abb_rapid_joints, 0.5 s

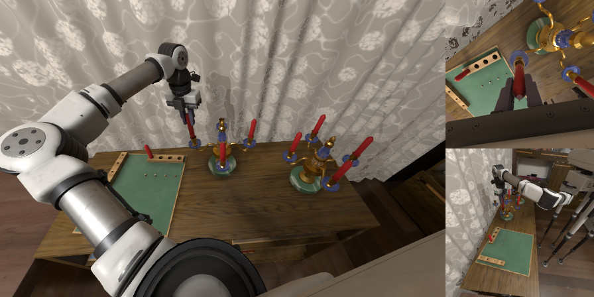R joints -44 105 82 92 72 97 -19, 761 -46 1066, -2 -4 -100, -53 -85 5, 19. Torso joints 653. Base. Camera 246 -23 1445, 66 -20 -73, -29 -96 0
MoveAbsJ [-43.9,105.0,81.5,92.2,72.1,96.7,-19.0], vmax, fine, tool0;
g_MoveTo 19.0;
Set_torso [653.0];
Set_base [0.0,0.0,0.0];

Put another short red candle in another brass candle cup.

MoveAbsJ [-43.4,104.6,82.1,91.9,72.6,96.3,-18.8], vmax, fine, tool0;
g_MoveTo 14.3;
